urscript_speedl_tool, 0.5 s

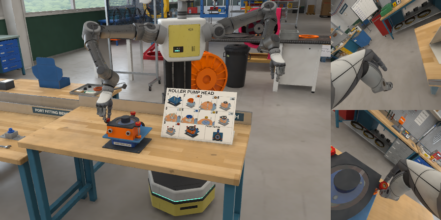R -338 624 1535, 0 100 0, -34 0 -94, 12, tips 15 30 135, 16 71 136, 6 47 80, -11 43 71. L 656 478 1771, -1 100 0, -18 0 98, 24, tips 14 -23 134, 16 -79 135, 7 -47 80, -11 -44 72. Base. Camera 1638, -1 35 93, 100 2 0

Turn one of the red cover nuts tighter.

speedl(in_tool([0.000, 0.000, 0.000, 0.00, 0.00, 0.00]), a=5) # right
rq_move(255) # right
set_thumb([0.008, 0.057, -0.023]) # right
set_index([0.010, -0.050, -0.023]) # right
set_middle([0.001, 0.000, -0.013]) # right
set_ring([0.000, 0.000, -0.010]) # right
speedl(in_tool([0.001, 0.000, 0.000, 0.00, 0.00, 0.00]), a=5) # left
rq_move(196) # left
set_thumb([0.000, 0.000, 0.000]) # left
set_index([0.000, 0.000, 0.000]) # left
set_middle([0.000, 0.000, 0.000]) # left
set_ring([0.000, 0.000, 0.000]) # left
set_base([0.000, 0.000, 0.000])
